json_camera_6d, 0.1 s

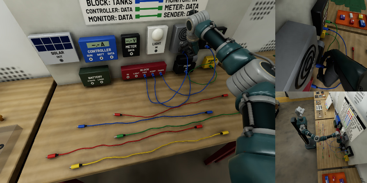R 265 -228 711, -42 30 86, 91 20 38, 2, tips 17 34 106, 21 57 108, 6 45 63, -10 43 55, -22 42 51. Base. Head -12 45. Camera 522, 0 -71 -71
{"arm": {"position": [0.265, -0.228, 0.711], "rotation": [0.057, -0.934, 0.354, 0.905, 0.197, 0.376], "gripper": 0.002, "thumb": [0.017, 0.034, 0.106], "index": [0.021, 0.057, 0.108], "middle": [0.006, 0.045, 0.063], "ring": [-0.010, 0.043, 0.055], "little": [-0.022, 0.042, 0.051]}, "base": [0.000, 0.000, 0.000], "head": [-0.210, 0.784]}

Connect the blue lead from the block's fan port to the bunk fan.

{"arm": {"position": [0.263, -0.229, 0.712], "rotation": [0.055, -0.934, 0.353, 0.906, 0.195, 0.377], "gripper": 0.000, "thumb": [0.020, 0.051, 0.096], "index": [0.022, 0.040, 0.096], "middle": [0.006, 0.045, 0.063], "ring": [-0.010, 0.043, 0.055], "little": [-0.022, 0.042, 0.051]}, "base": [0.000, 0.000, 0.000], "head": [-0.210, 0.784]}
